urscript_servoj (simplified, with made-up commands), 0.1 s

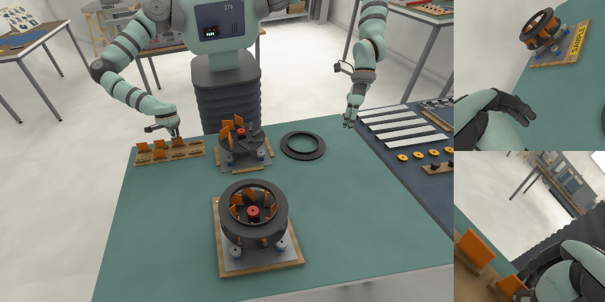R joints 49 56 -70 99 134 -116 -90, 316 -255 52, 0 0 -100, -100 1 0, 10, tips 12 29 105, 20 50 105, 5 51 105. L joints 98 75 -125 94 -64 16 162, 530 330 173, 0 0 -100, -87 50 0, 46, tips 13 -10 104, 20 -68 105, 6 -69 105. Torso joints 316. Base. Camera 1099 -88 644, -74 3 -67, 13 99 -10
right: servoj([0.8574, 0.9800, -1.2135, 1.7332, 2.3437, -2.0310, -1.5649])
right: rq_move(225)
right: set_thumb([0.012, 0.029, 0.105])
right: set_index([0.020, 0.050, 0.105])
right: set_middle([0.005, 0.051, 0.105])
left: servoj([1.7154, 1.3089, -2.1784, 1.6389, -1.1241, 0.2812, 2.8250])
left: rq_move(109)
left: set_thumb([0.013, -0.010, 0.104])
left: set_index([0.020, -0.068, 0.105])
left: set_middle([0.006, -0.069, 0.105])
set_torso([0.316])
set_base([0.000, 0.000, 0.0000])

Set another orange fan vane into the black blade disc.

right: servoj([0.8446, 0.9713, -1.2114, 1.7210, 2.3235, -2.0244, -1.5772])
right: rq_move(252)
right: set_thumb([0.012, 0.034, 0.105])
right: set_index([0.020, 0.045, 0.105])
right: set_middle([0.005, 0.047, 0.105])
left: set_thumb([0.014, -0.010, 0.104])
left: set_index([0.020, -0.069, 0.105])
left: set_middle([0.005, -0.069, 0.105])
set_base([0.000, 0.000, -0.0003])
